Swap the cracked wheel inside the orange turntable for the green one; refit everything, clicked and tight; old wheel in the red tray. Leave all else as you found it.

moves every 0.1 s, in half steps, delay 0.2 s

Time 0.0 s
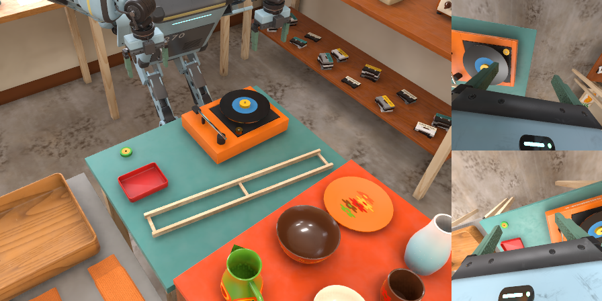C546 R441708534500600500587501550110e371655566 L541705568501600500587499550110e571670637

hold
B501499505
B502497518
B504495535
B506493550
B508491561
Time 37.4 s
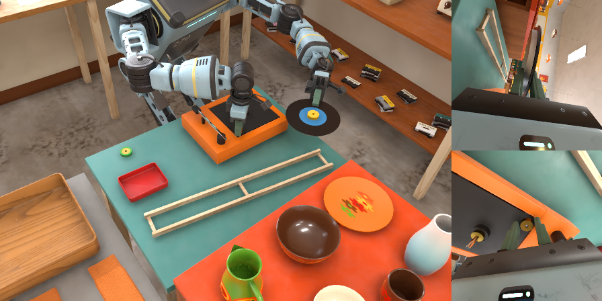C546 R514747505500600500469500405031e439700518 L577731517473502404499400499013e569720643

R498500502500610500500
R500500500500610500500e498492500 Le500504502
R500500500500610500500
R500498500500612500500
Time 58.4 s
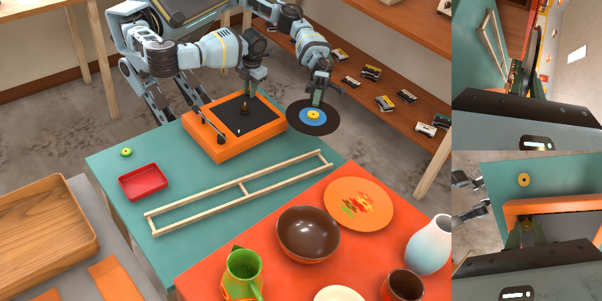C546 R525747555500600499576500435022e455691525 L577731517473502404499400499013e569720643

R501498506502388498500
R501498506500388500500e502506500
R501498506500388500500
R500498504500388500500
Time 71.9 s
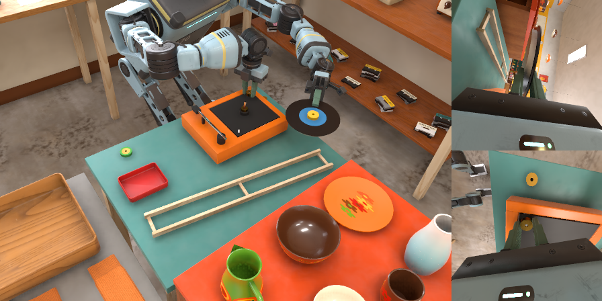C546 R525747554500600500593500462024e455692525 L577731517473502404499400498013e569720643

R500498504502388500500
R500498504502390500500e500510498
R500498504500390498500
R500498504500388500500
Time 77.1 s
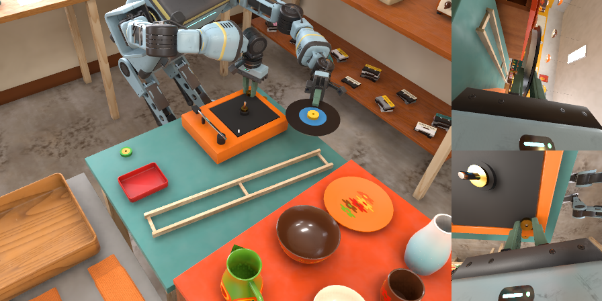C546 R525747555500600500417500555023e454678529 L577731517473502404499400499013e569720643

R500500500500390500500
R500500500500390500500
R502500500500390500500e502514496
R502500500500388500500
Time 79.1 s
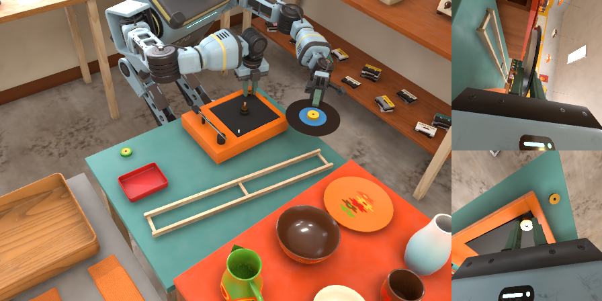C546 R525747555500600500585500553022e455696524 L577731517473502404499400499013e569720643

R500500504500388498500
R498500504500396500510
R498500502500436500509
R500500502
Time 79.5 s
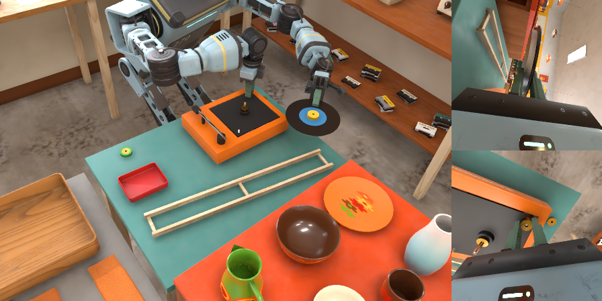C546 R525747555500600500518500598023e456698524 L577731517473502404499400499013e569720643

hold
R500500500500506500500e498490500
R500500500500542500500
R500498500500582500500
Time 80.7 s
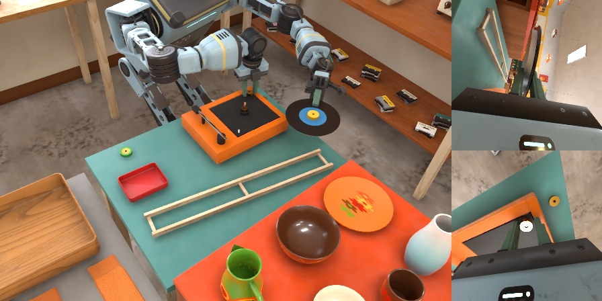C546 R525747555500600500598500519031e455695524 L577731517473502404499400499013e569720643

R498500500500604500500
R500500500502602500500e498488502
R500500500502602500500
R500500502500602500500
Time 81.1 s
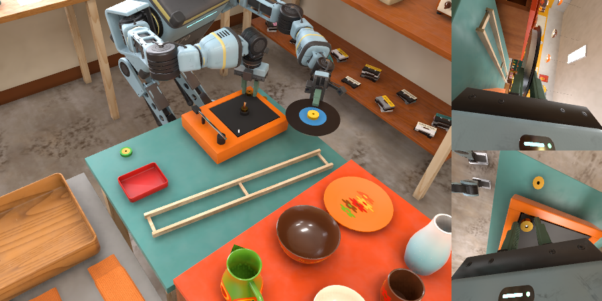C546 R525747555500600500588500453031e455693525 L577731517473502404499400499013e569720643

R498500502500602500500e498482504
R498498500500604500500
R500498500500604500500
R500500500500602500500
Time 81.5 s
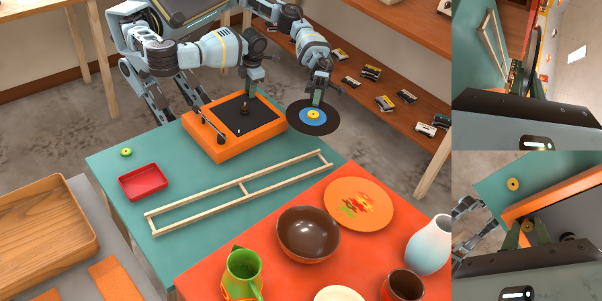C546 R525747555500600500531500405031e454690525 L577731517473502404499400499013e569720643

R500500500500602500500e501482506
R500500500500602500500
R500498502500604500500
R500500502502602500500
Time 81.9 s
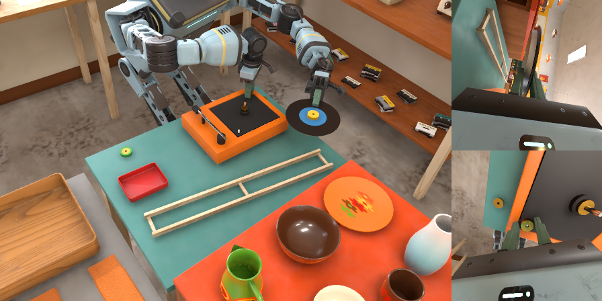C546 R525747555500600500456500410031e454686526 L577731517473502404499400499013e569720643

R500500500500602500500e499482506
R498500500500596500500
R500498502500558500500
R500500500500522500500
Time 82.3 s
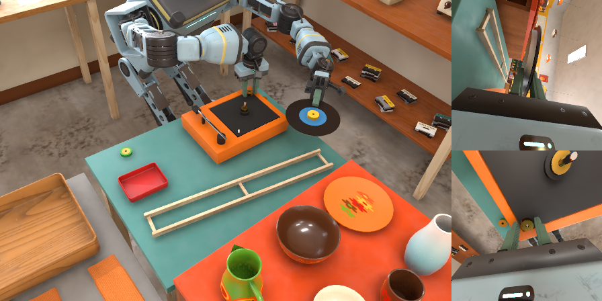C546 R525747555500600500405500468031e454683528 L577731517473502404499400499013e569720643

hold
R498498500500500500469
R498498500
hold
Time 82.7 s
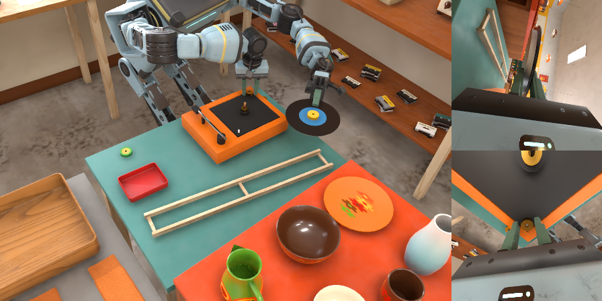C546 R525747555500600500400500494031e454682528 L577731517473502404499400499013e569720643

hold
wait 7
R502496500500492500500
R502496502500452500500
R502496502500412500500e500510496
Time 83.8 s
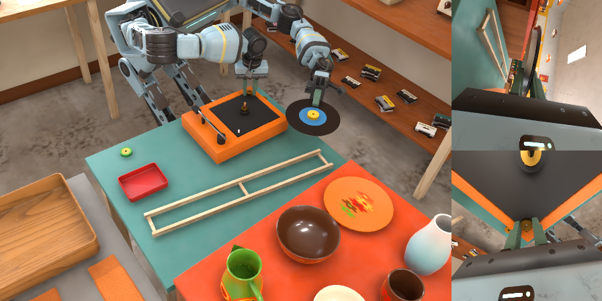C546 R525747555500600500400500494023e454682528 L577731517473502404499400499013e569720643

R502496502500394500500
R502496502500388500500
R502494502500388498500
R502494504500388498500e500512496
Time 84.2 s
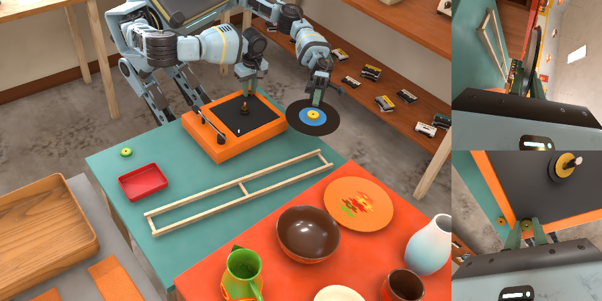C546 R525747555499600500424499435023e455686527 L577731517473502404499400499013e569720643

R502494504500388498500
R502494504500388498500
R502492504500386498500e502510498
R503492506500386498500e502510498
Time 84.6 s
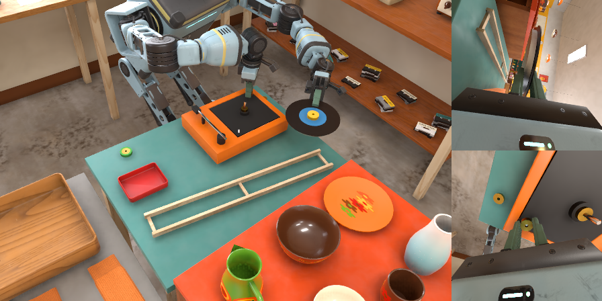C546 R525747555500600500487500401023e454688526 L577731517473502404499400499013e569720643

R503492506500388498500e502510498
R503492506502388500500e502512498
R501492506502386500500e500508498
R501490506502388498500
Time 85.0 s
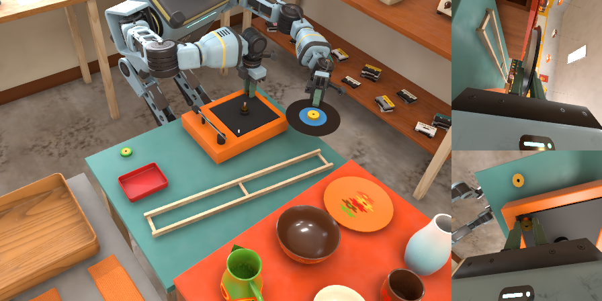C546 R525747555500600499565500424023e455691525 L577731517473502404499400499013e569720643

R501490506502386498500
R501490506500388498500
R499490506500388498500
R499490506502388500500e502506500
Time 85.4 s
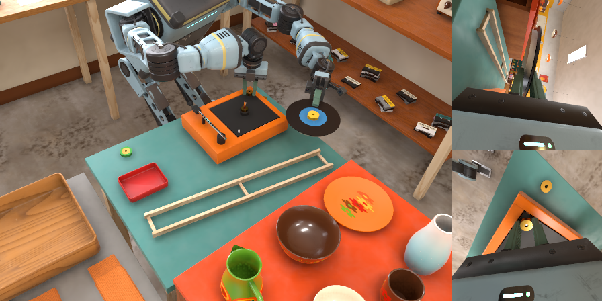C546 R525747555500600500600500508023e455695524 L577731517473502404499400498013e569720643

R499490506502386500500e500500500
R498488504500388500500
R498488504500388500500
R498488504500394500500
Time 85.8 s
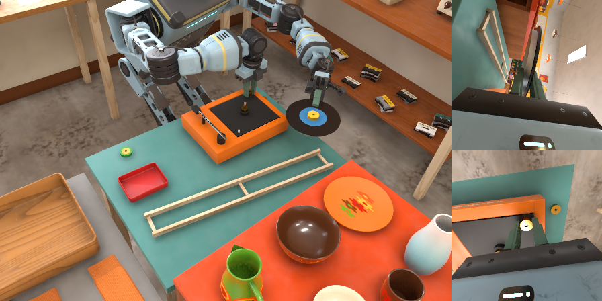C546 R525747555500600500561500580023e455696524 L577731517473502404499400499013e569720643

R498490504500434500500
R498500502
hold
hold
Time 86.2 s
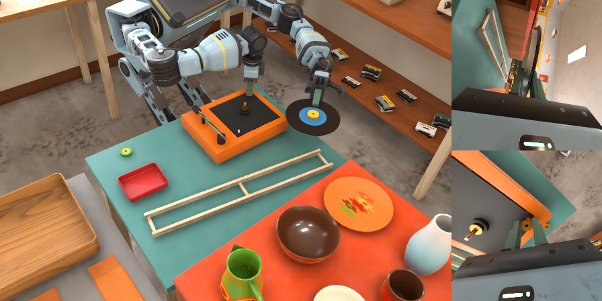C546 R525745555500600500504500600023e455698524 L577731517473502404499400499013e569720643

hold
R500478502502508500500
R502456502502520500500
R516440502500550500500e512458515
R530434501500578500500
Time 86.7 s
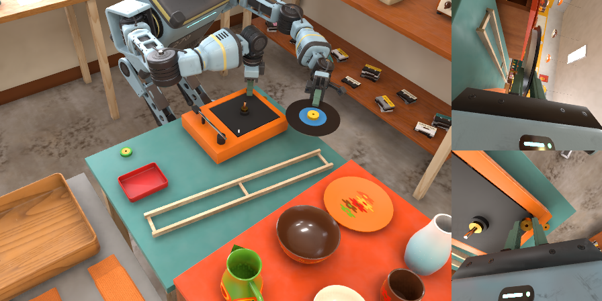C546 R525744555500600500506500600023e455697524 L577731517473502404499400499013e569720643

R540438499500590500500
R544448499500596502500
R546466501500596500500
R548486500498598500500
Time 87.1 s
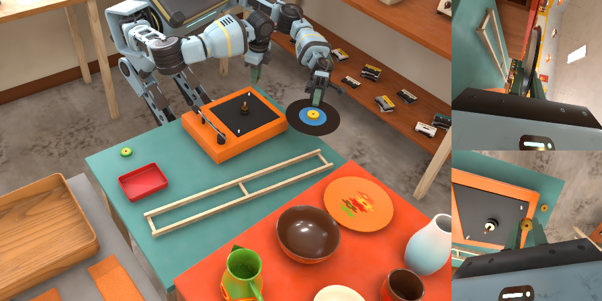C546 R532729555500600501562500579023e462687530 L577731517473502404499400499013e569720643

R546520501500596500500e535492528
R544550501500592500500
R534578500500576498500
R524596499500560498500
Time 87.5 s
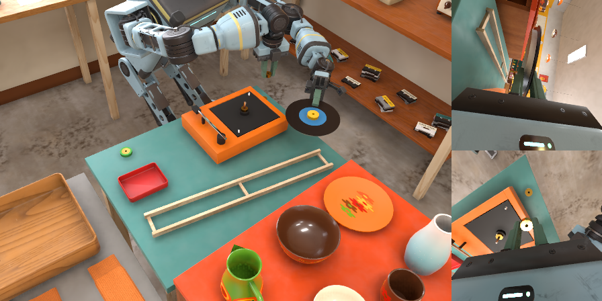C546 R542729555500600500599500517023e470686537 L577731517473502404499400499013e569720643

R514604500500544500500
R508598501500530500500
R502582502500520500500
R500560502500512498500
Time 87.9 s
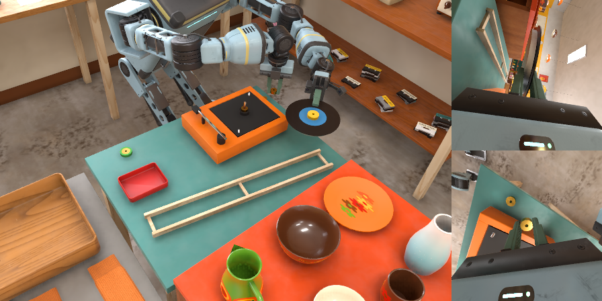C546 R547747555500600500598500478023e473693536 L577731517473502404499400499013e569720643

R500540500
R500526500
hold
R498504500
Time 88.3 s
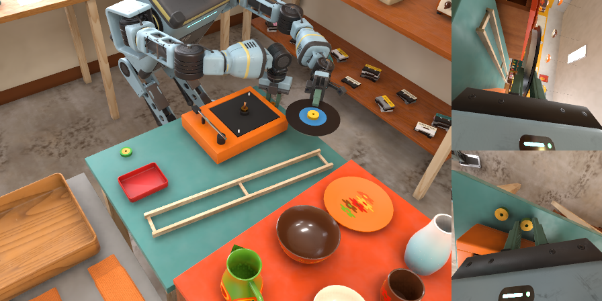C546 R548762555501600500595500468023e474701535 L577731517473502404499400499013e569720643

hold
hold
R500500500
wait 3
R500500500500500500513
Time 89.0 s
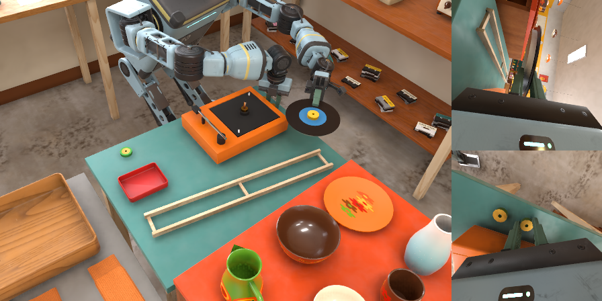C546 R548763555501600500595500468023e474701535 L577731517473502404499400499013e569720643

hold
hold
hold
hold
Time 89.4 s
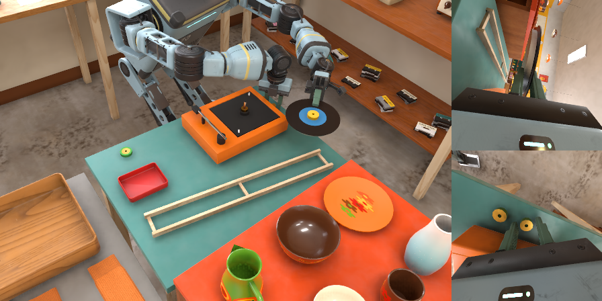C546 R548763555501600500595500468036e474701535 L577731517473502404499400499013e569720643

hold
hold
hold
R498500502
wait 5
R498482500
R498462500
R500448500
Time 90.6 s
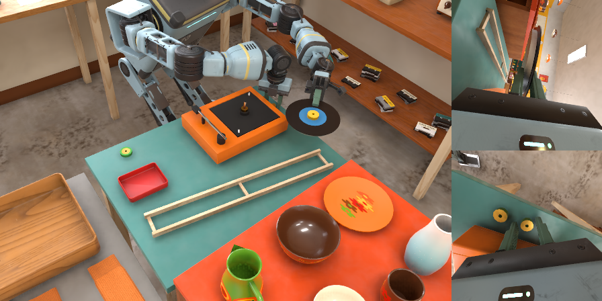C546 R548762555500600500595500468036e474700535 L577731517473502404499400499013e569720643

R500446500
R500446502
R498446500500502502504
R487442489500512502500
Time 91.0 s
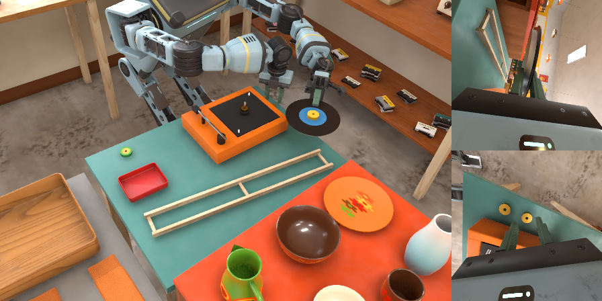C546 R548753555501600500595499468036e473696536 L577731517473502404499400499013e569720643

R473440477500522500508
R455446459500532500500
R439452447500538500504
R433462439500538500500e429474464
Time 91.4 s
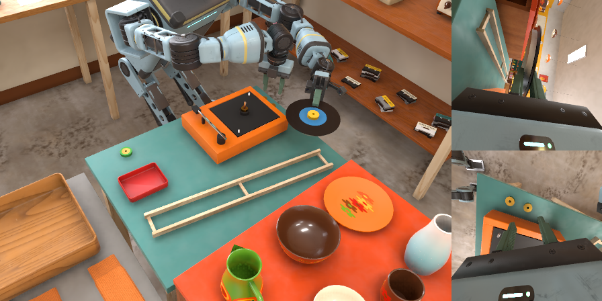C546 R545740553500600500592500460045e470690535 L577731517473501404499400499013e569720643

R428472436498540500503
R428484438500540500500
R435498445500538502500
R455514461500532502500
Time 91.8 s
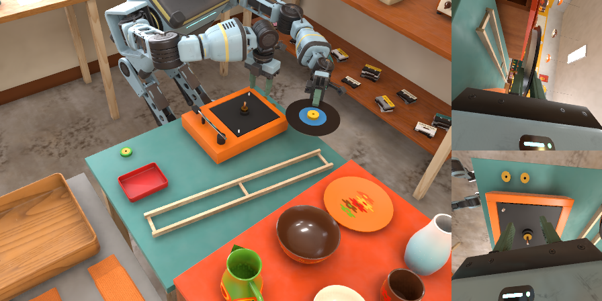C546 R528732538501600500573499432052e451685525 L577731517473501404499400499013e569720643

R473524477500524500500
R489518489500512500500
hold
R500500500
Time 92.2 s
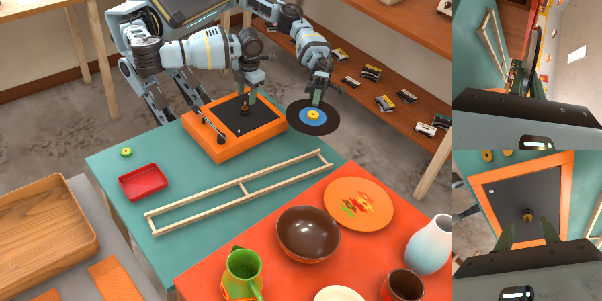C546 R520735531501600500557500418052e444687522 L577731517473502404499400499013e569720643

hold
hold
R498520500
R498540500
R498546500
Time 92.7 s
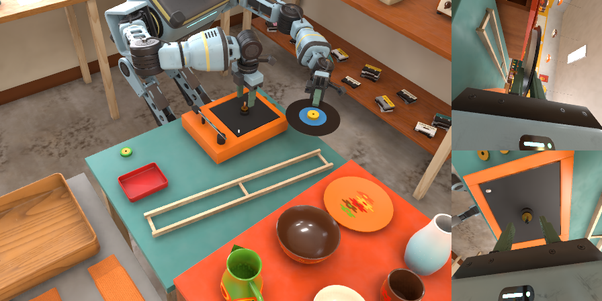C546 R520735530500600500557500418052e444687522 L577731517473502404499400499013e569720643

R498542500
R498534500e500506498
R500524500e502502500
R500510502e504506500
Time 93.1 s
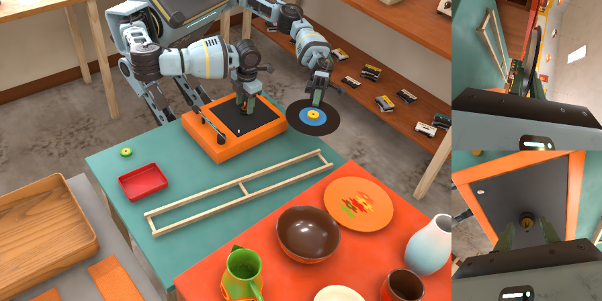C546 R519744530500600500557500418052e443692521 L577731517473502404499400499013e569720643

Re502502500
hold
R500498500500500500460
R500500500500500500460
